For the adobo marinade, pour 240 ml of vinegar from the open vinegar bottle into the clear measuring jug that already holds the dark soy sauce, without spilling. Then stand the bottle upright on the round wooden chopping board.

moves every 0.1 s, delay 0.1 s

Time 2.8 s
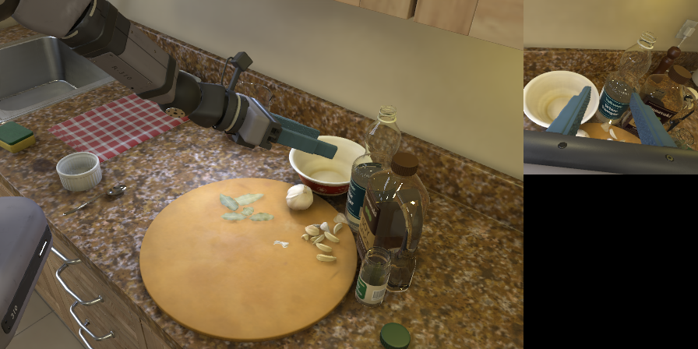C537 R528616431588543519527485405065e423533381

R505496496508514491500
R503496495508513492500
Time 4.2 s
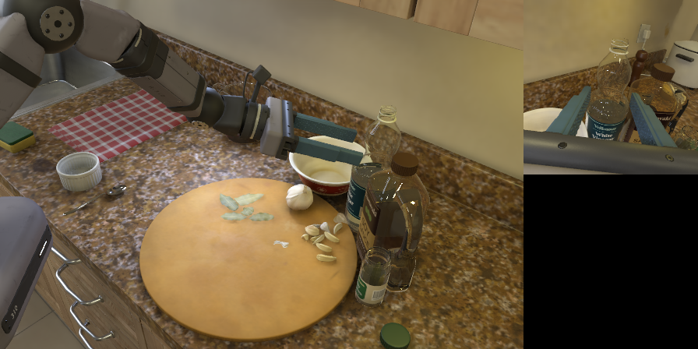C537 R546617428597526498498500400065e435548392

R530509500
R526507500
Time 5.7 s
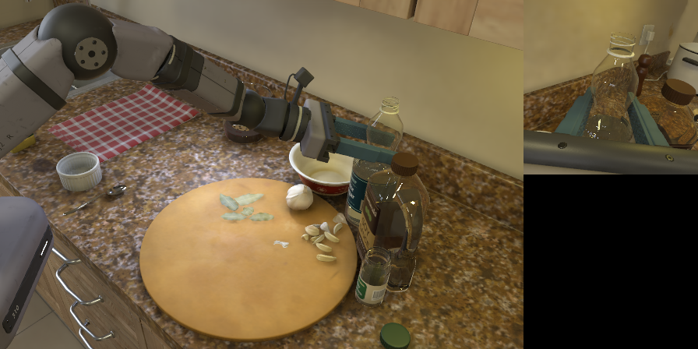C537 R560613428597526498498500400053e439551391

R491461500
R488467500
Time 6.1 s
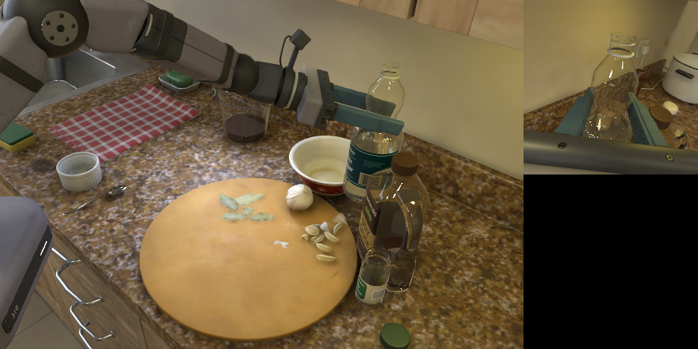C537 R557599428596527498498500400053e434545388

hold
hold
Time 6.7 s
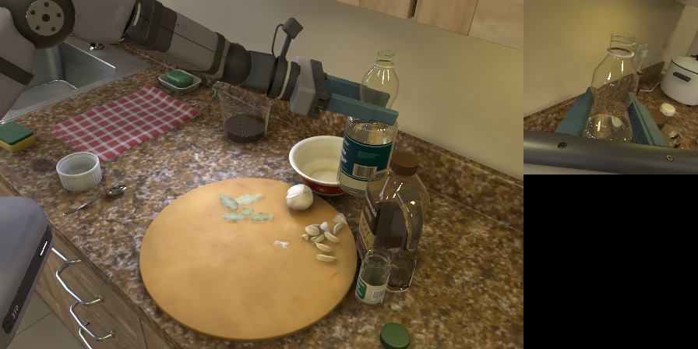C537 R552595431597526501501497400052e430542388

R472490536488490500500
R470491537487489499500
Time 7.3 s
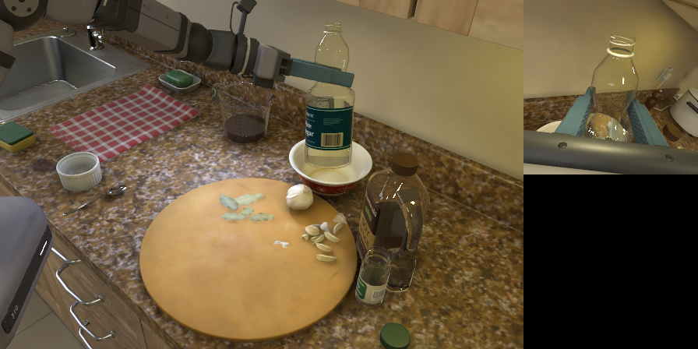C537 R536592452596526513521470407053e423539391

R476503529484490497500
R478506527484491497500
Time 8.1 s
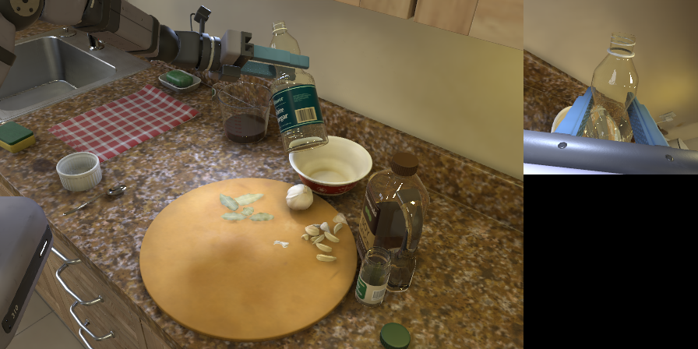C537 R517601476593526525536427442052e418544402

R486519516481494494500
R487520514481494494500
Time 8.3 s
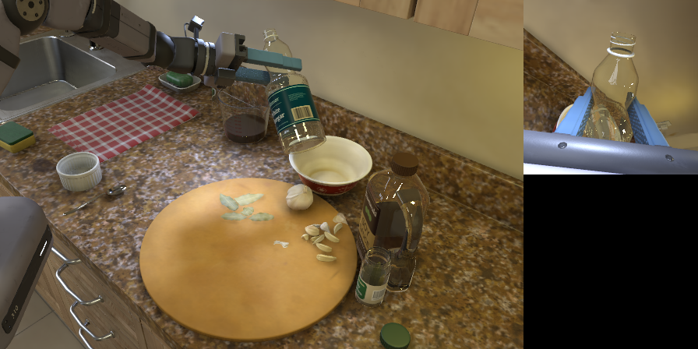C537 R515604479593526526536421450052e417546404

R489521512481495494500
R491521509482496494500
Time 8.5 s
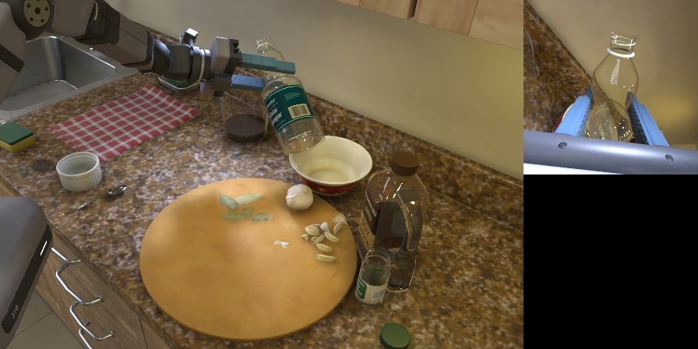C537 R512609482593525526534414463052e417549407

R492520508483497494500
R494517505485497495500
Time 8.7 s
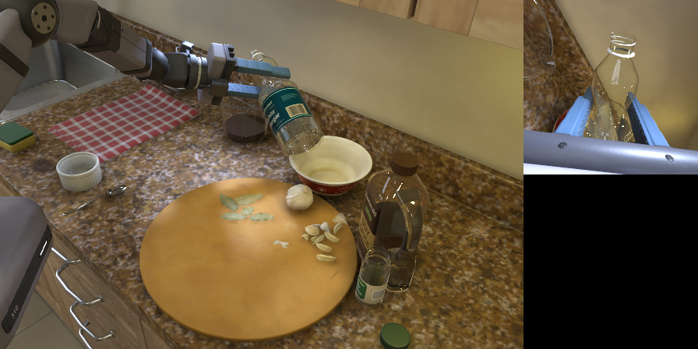C537 R510615485593525526530407478052e417554411

R495514503487498495500
R497510501489499495500
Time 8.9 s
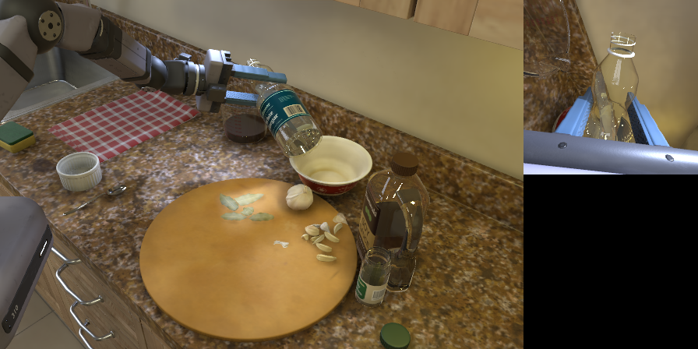C537 R509619486594524525528405488052e417557413

R498508501491500495500
hold
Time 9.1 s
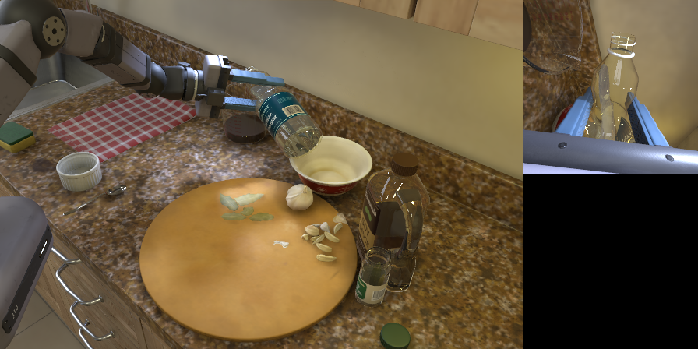C537 R508621486594523524525403494052e417559415

hold
hold
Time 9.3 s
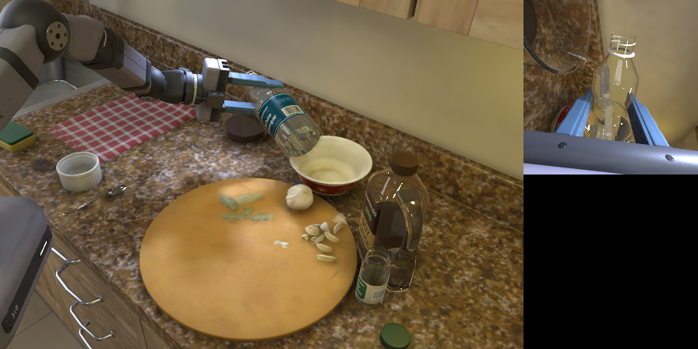C537 R508622487595522523524403496052e417560415

R499498498498500499500
R499499499
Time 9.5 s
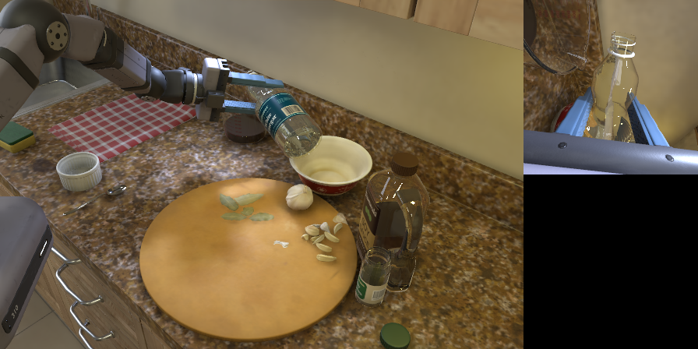C537 R508622487595522523524403496053e417560415

hold
hold
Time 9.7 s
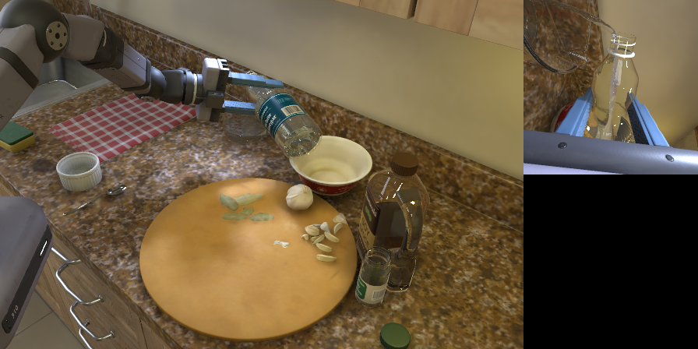C537 R508622487595522523524403496053e417560415

hold
hold
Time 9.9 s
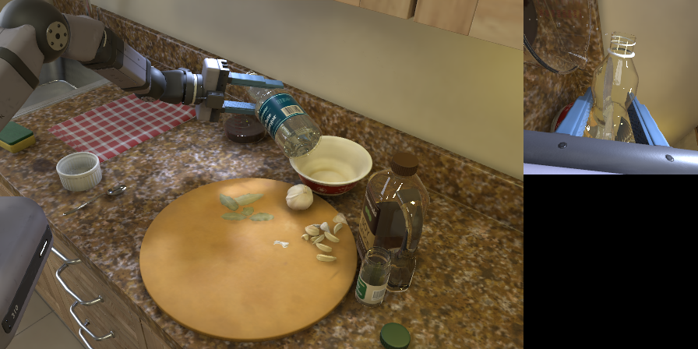C537 R508622487595522523524403496053e417560415

hold
hold
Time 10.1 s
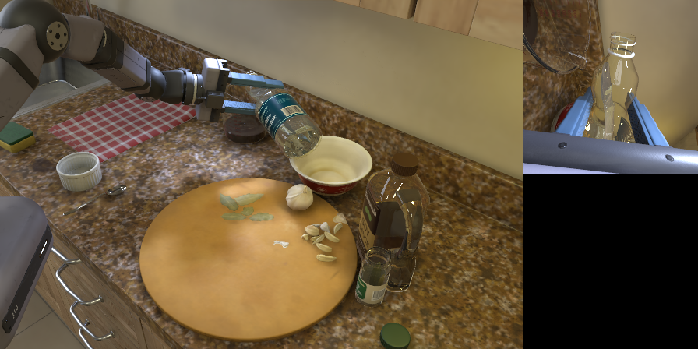C537 R508622487595522523524403496053e417560415

hold
hold
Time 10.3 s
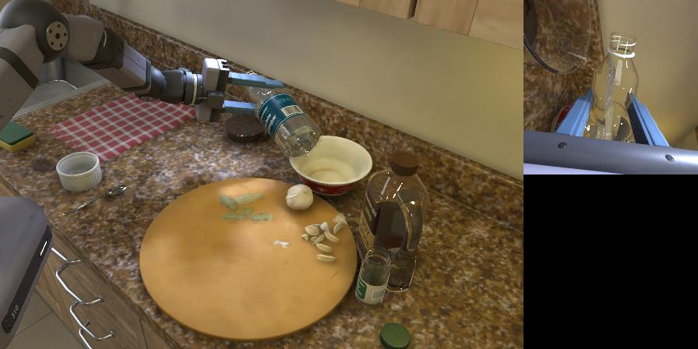C537 R508622487595522523524403496053e417560415

hold
hold
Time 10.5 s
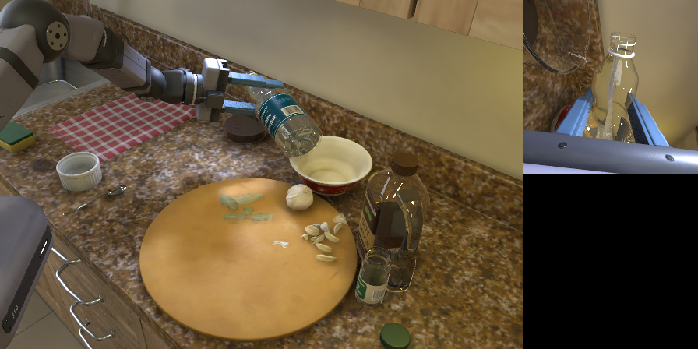C537 R508622487595522523524403496053e417560415

hold
hold
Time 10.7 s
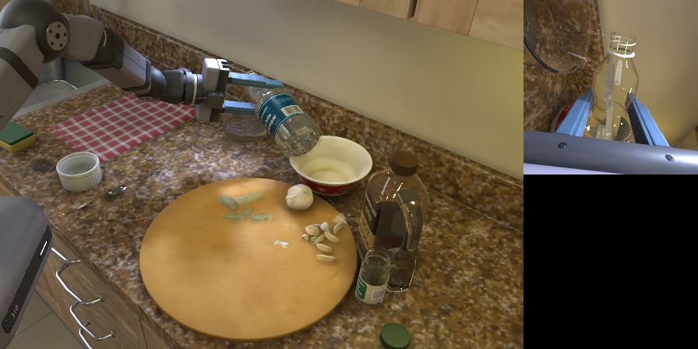C537 R508622487595522523524403496053e417560415

hold
hold
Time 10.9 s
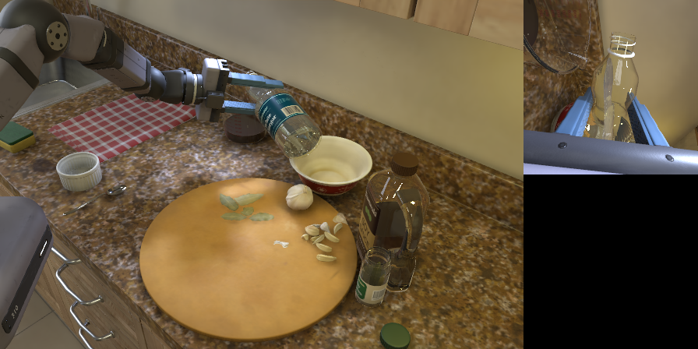C537 R508622487595522523524403496053e417560415

hold
hold
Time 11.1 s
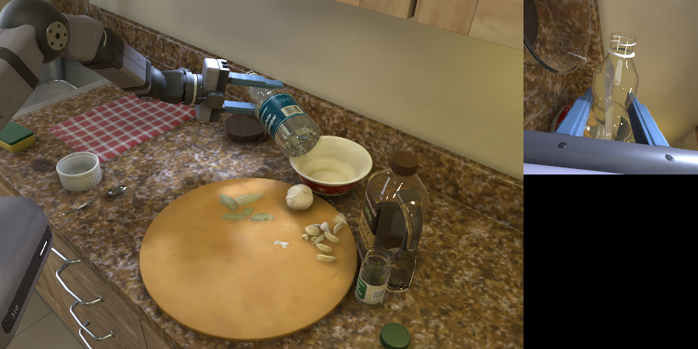C537 R508622487595522523524403496053e417560415

hold
hold
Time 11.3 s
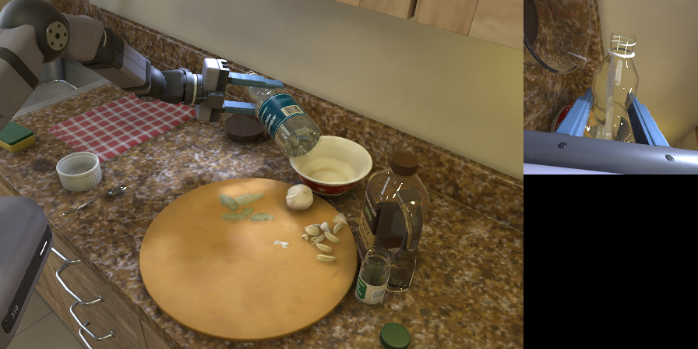C537 R508622487595522523524403496053e417560415

hold
hold
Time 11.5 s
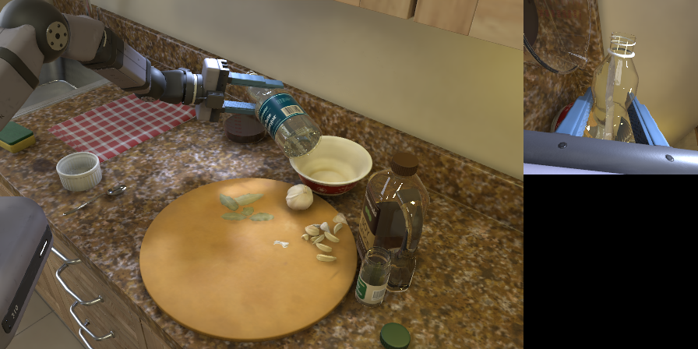C537 R508622487595522523524403496053e417560415

hold
hold
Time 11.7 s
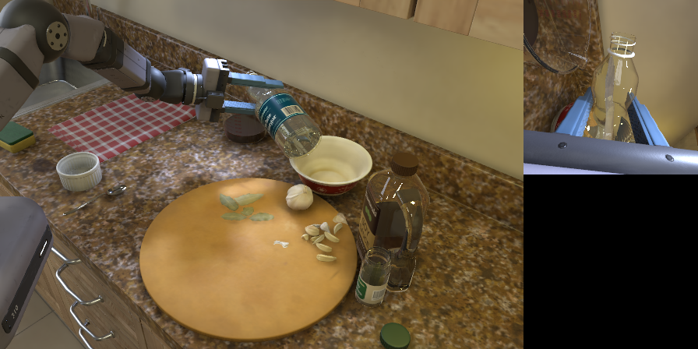C537 R508622487595522523524403496053e417560415

hold
hold
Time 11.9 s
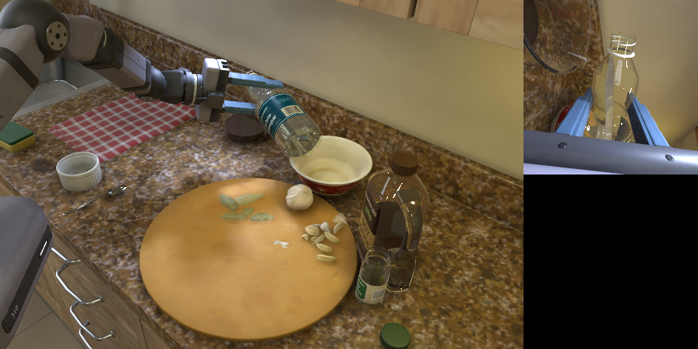C537 R508622487595522523524403496053e417560415

hold
hold
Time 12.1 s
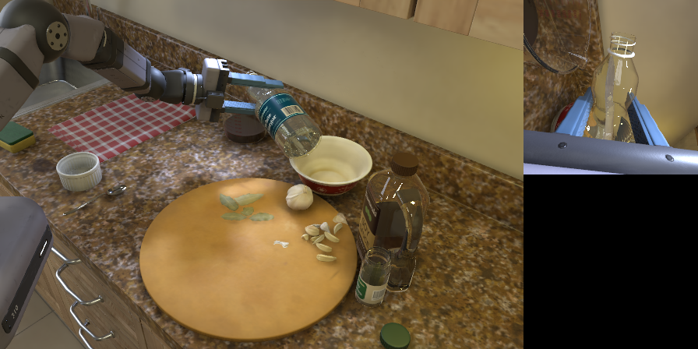C537 R508622487595522523524403496053e417560415

hold
hold
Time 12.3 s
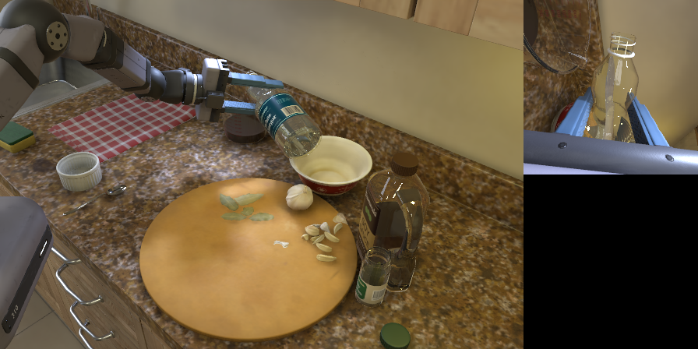C537 R508622487595522523524403496053e417560415

R500498499498500498500
R500498499497500498500
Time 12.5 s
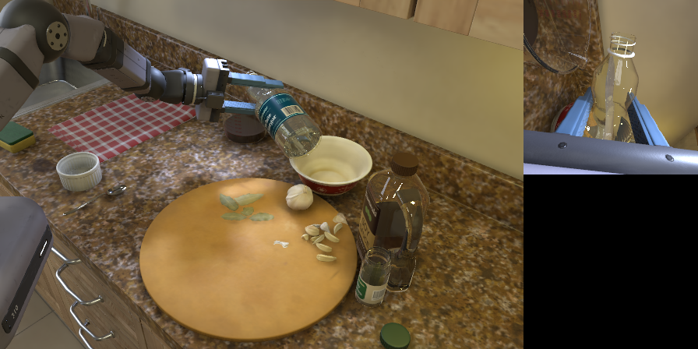C537 R508622487595522523524403496053e417560415

hold
R500499500497500498500
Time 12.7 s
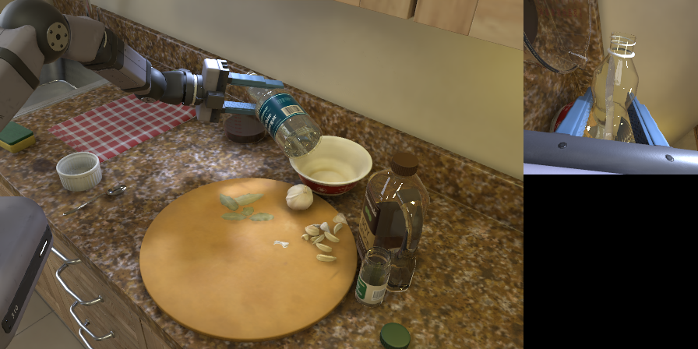C537 R508622487595522523523403497053e417560415

R500499500497500498500
R499499500497500498500
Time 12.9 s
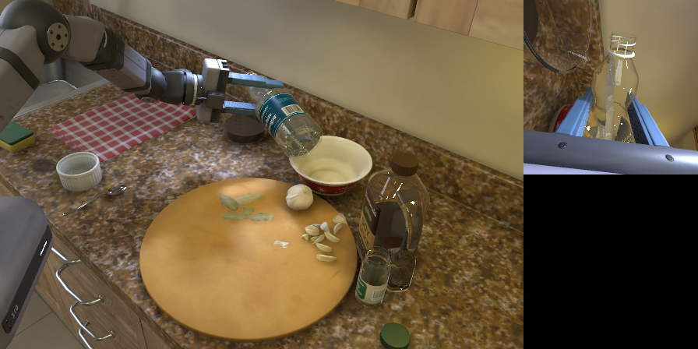C537 R508623487595521523522402498053e417561415

R499499499496500498500
R500499499
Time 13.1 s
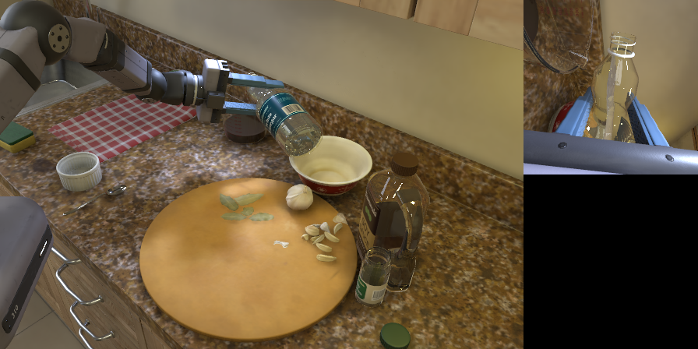C537 R508623487595521522521402499053e417561416

R500499500496500498500
hold
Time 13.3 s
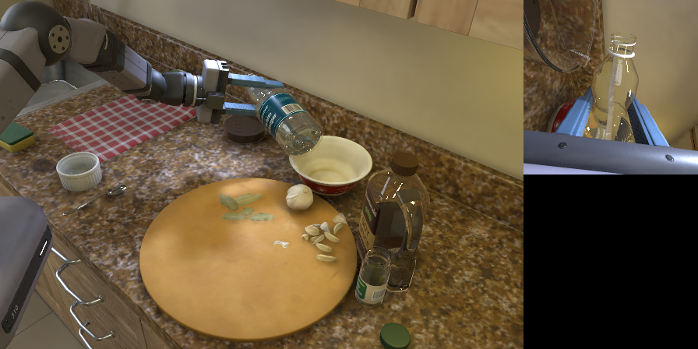C537 R509623487595521522521402501053e417562416

R500499499497500498500
R500499499497500498500
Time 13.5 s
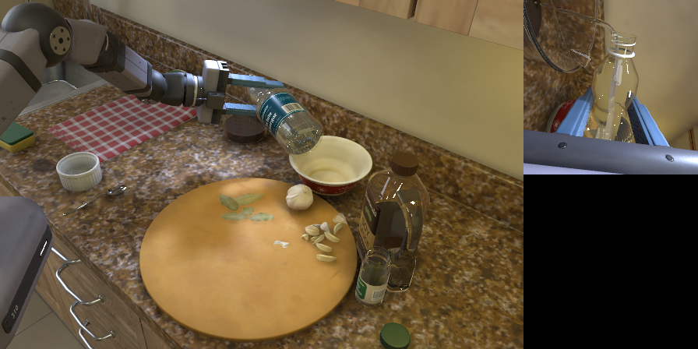C537 R509623487595520522520402502053e417562416

R500499499496500498500
hold
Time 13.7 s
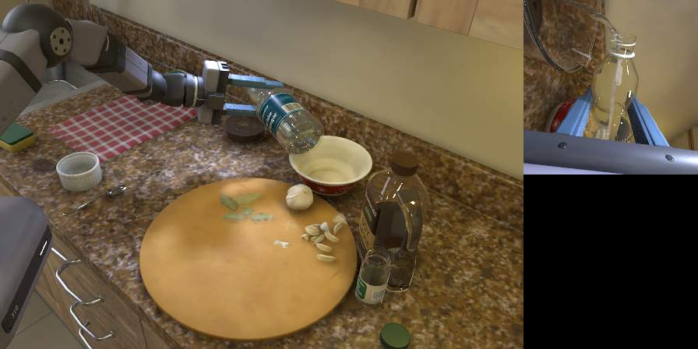C537 R509623487596520521519402504053e417563416

R499499500497500499500
R499499499497500499500
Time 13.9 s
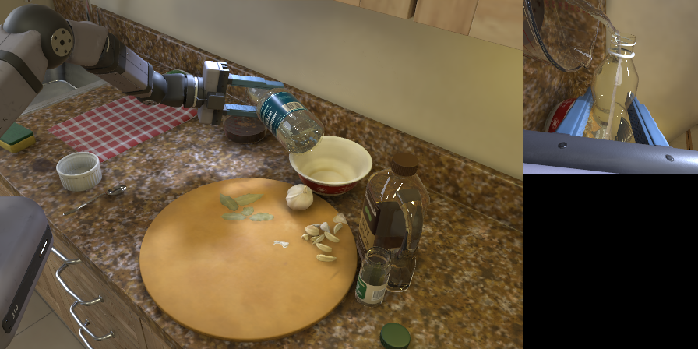C537 R509624487596520521519402505053e417563416

R499499499497500498500
hold
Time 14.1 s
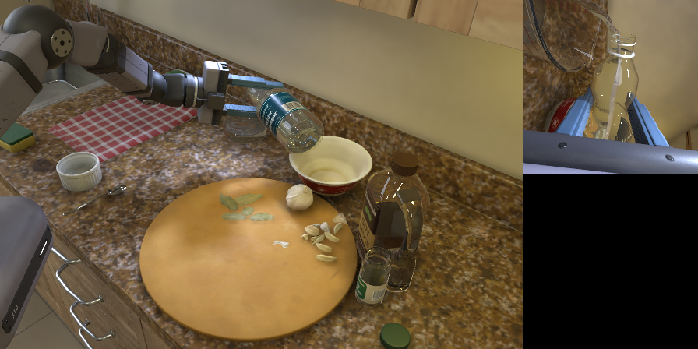C537 R509624487596520521519402506053e417563416

R499499500498500499500
R499498500498500499500
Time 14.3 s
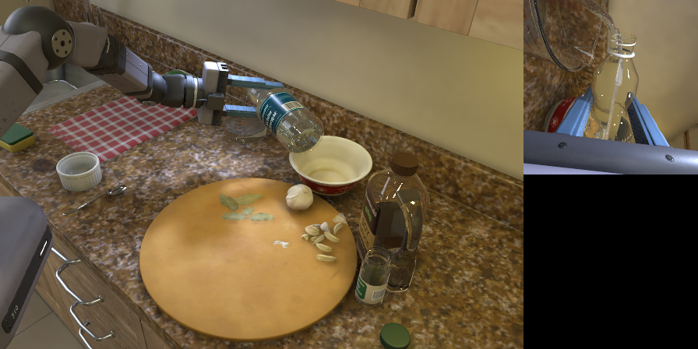C537 R509624487596519521518402507053e417563417

hold
hold
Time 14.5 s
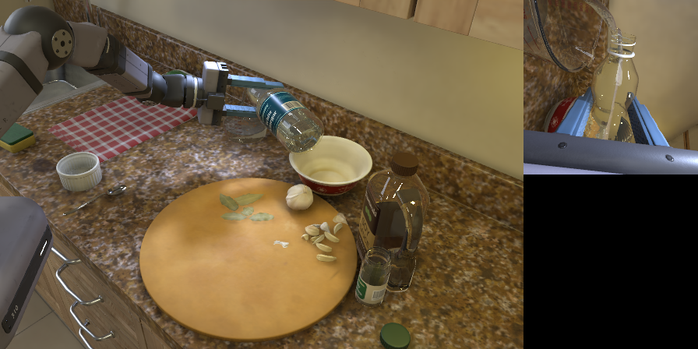C537 R509624487596519520518402508053e417563417

R500499499498500499500
hold
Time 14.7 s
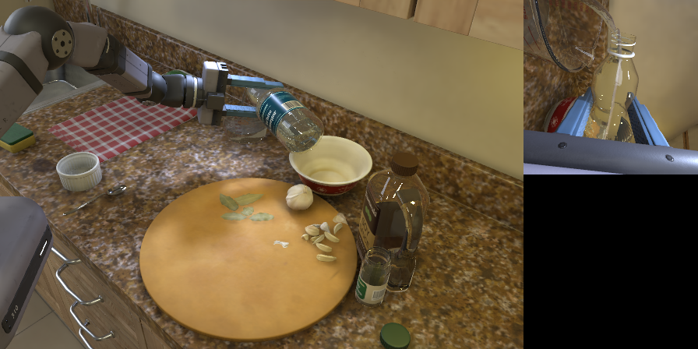C537 R509624487596519520518402508053e417564417

hold
hold
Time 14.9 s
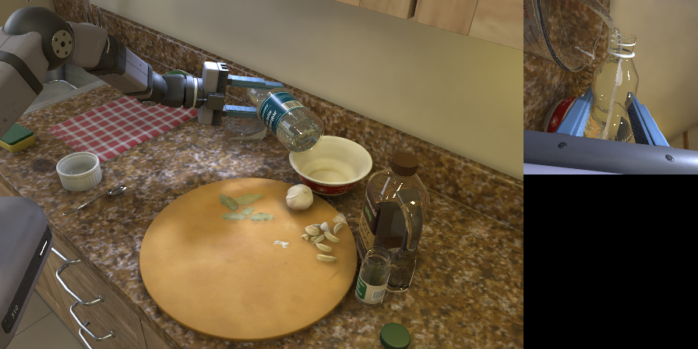C537 R509624487596519520518402509053e417564417

R499498500
hold
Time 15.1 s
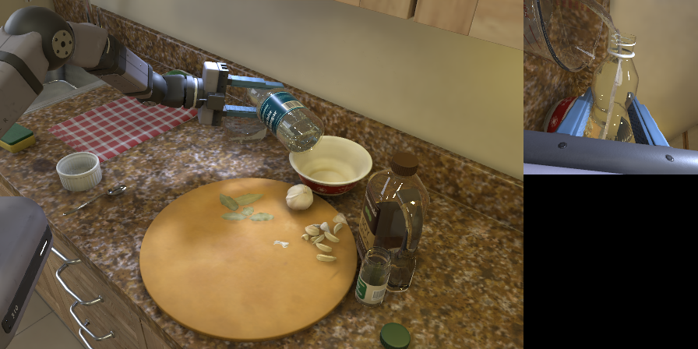C537 R509624487596519520518402509053e417564417

hold
hold
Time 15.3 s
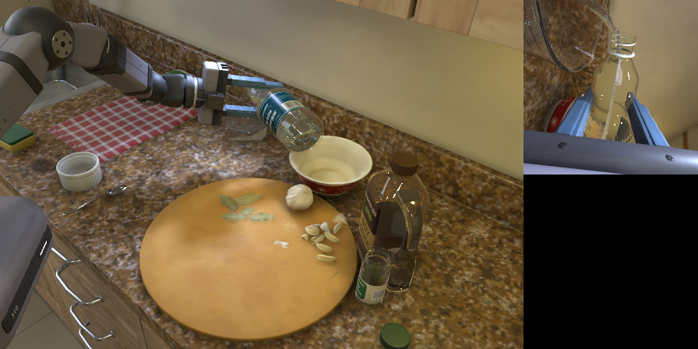C537 R509624487596519520518402509053e417564417

hold
hold
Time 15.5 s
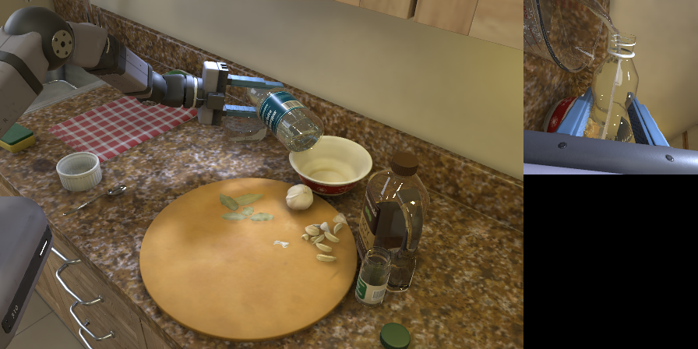C537 R509624487596519520518402509053e417564417

hold
hold
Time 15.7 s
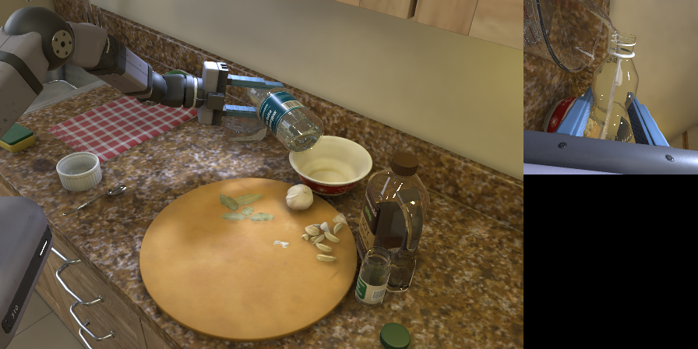C537 R509624487596519520518402509053e417564417

hold
hold
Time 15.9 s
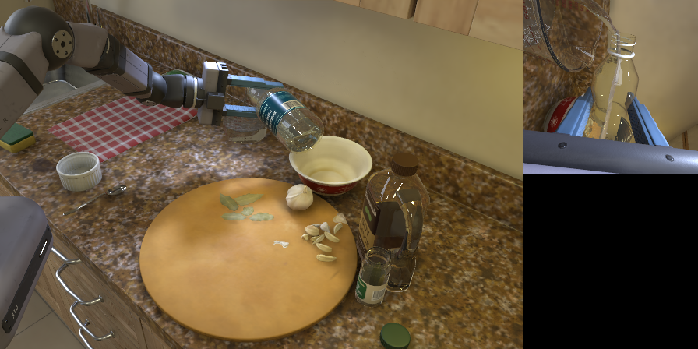C537 R509624487596519520518402509053e417564417

hold
hold
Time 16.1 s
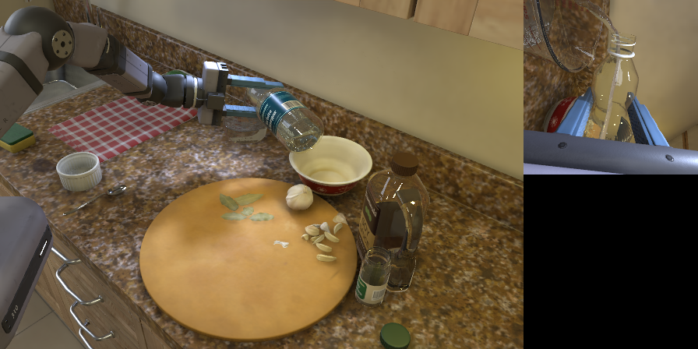C537 R509624487596519520518402509053e417564417

hold
hold
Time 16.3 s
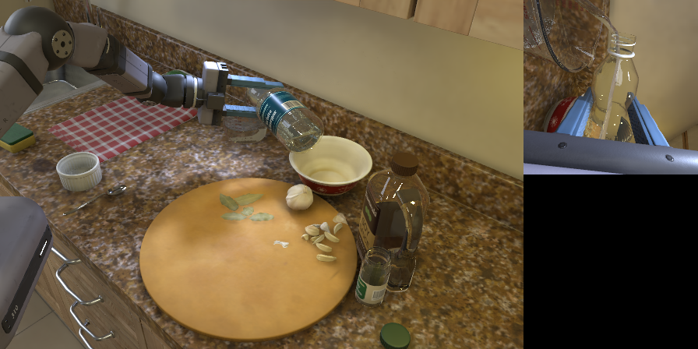C537 R509624487596519520518402509053e417564417

hold
hold
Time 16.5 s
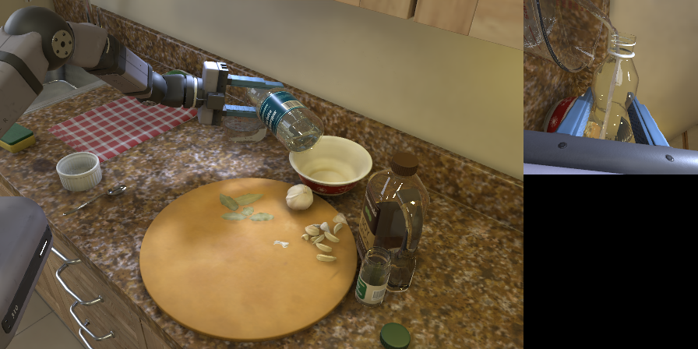C537 R509624487596519520518402509053e417564417

hold
hold
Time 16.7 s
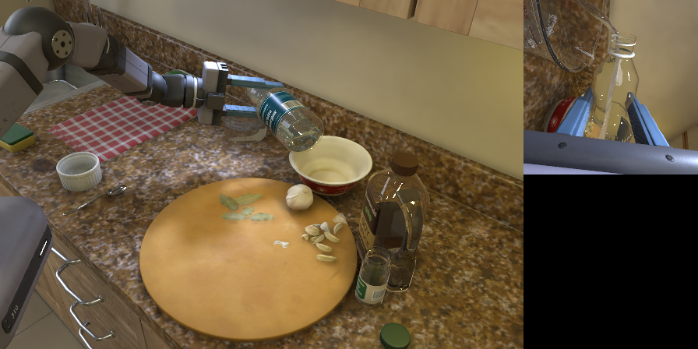C537 R509624487596519520518402509053e417564417

hold
hold
